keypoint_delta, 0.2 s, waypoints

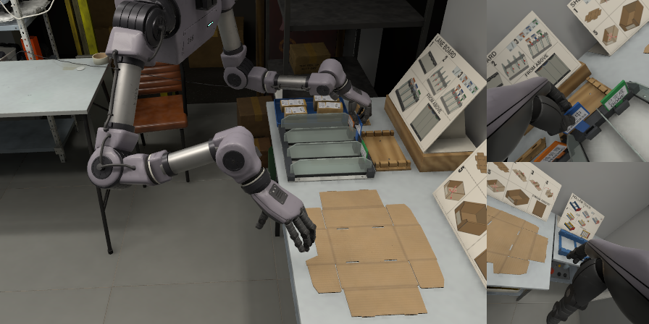R 73 746 756, 0 100 0, 93 0 -38, 96, tips 15 -12 123, 26 105 124, 5 106 125, -16 106 122, -40 102 103. L 393 891 1449, 7 100 2, -99 7 10, 0, tips 15 -42 123, 21 -55 126, 5 -53 125, -11 -51 121, -29 -51 109. Base. Camera 1016, -1 59 81, 100 2 0

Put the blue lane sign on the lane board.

R500500500 L499509500501500502501500502t506462477i498525487m500511493r500506497l500499500
